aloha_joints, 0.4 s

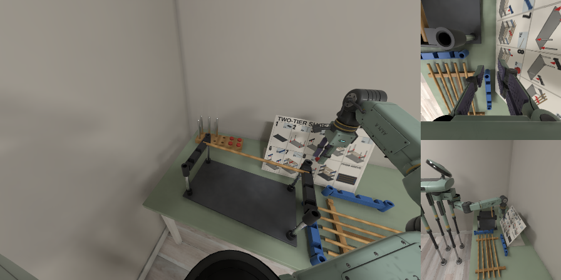R joints 63 104 -86 73 -78 97 -77, 770 -264 198, 0 0 -100, 100 -3 0, 27. Torso joints 604. Base. Camera 236 30 624, 72 26 -64, 34 -94 0
[1.106, 1.811, -1.507, 1.269, -1.355, 1.699, -1.352, 0.23, 0.604, 0.000, 0.000, 0.000]

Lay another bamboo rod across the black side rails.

[1.245, 1.773, -1.523, 1.235, -1.393, 1.680, -1.549, 0.23, 0.604, 0.000, 0.000, 0.000]
